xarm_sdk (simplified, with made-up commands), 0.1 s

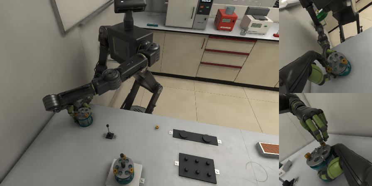R 515 86 37, 31 88 -36, 95 -28 13, 72, tips 15 10 125, 21 103 125, 4 91 126, -13 93 122, -27 93 108. L 554 70 113, 0 -1 -100, 74 68 0, 28, tips 15 -26 124, 24 -68 125, 6 -69 125, -10 -40 66, -21 -39 59. Base. Camera 726 740 824, -54 -49 -69, -68 73 1
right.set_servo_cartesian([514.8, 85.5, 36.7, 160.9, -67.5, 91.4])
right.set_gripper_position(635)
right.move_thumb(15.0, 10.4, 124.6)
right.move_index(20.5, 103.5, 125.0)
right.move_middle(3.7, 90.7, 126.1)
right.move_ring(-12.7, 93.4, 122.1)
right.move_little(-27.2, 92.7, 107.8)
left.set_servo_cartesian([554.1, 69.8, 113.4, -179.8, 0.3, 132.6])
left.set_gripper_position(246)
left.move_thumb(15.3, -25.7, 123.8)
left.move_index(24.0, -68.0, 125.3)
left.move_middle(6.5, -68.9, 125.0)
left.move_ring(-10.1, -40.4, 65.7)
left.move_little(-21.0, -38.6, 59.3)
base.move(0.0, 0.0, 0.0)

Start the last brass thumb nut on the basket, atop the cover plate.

right.set_servo_cartesian([514.6, 85.6, 36.6, 160.5, -67.1, 91.8])
right.set_gripper_position(503)
right.move_thumb(14.8, 35.3, 121.7)
right.move_index(22.2, 91.8, 128.3)
right.move_middle(3.0, 81.2, 124.4)
right.move_ring(-12.7, 89.4, 123.1)
right.move_little(-27.1, 92.8, 107.7)
left.set_servo_cartesian([553.4, 71.0, 141.2, -179.8, 0.3, 133.1])
left.set_gripper_position(262)
left.move_thumb(15.4, -24.6, 123.8)
left.move_index(24.0, -69.0, 125.3)
left.move_middle(6.8, -69.8, 125.0)
left.move_ring(-10.3, -40.6, 64.8)
left.move_little(-21.4, -39.0, 58.8)
base.move(-0.1, 0.1, 0.0)
